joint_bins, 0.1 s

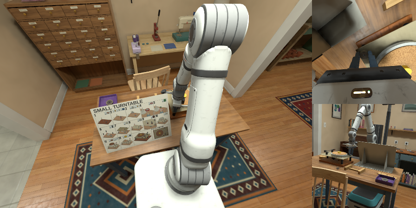R joints 12 23 131 -1 25 -82, 437 -80 903, 0 0 -100, 94 -34 0, 25. Torso joints 518. Base. Head -11 51. Camera -2 136 1546, 61 -11 -78, -18 -98 0

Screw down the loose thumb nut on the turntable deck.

128 128 128 128 128 129 94 128 128 128 128 128 128
